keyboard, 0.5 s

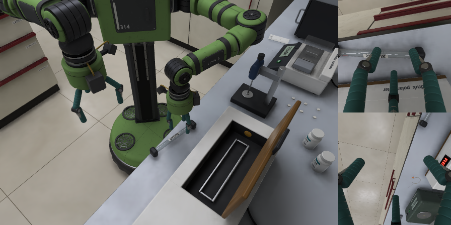R -182 452 401, 0 100 0, 99 0 13, 102. L 40 671 498, 7 99 -8, 34 5 94, 55. Camera 720, 0 77 64, 100 0 0

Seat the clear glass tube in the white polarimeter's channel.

L> d1 f12 s1
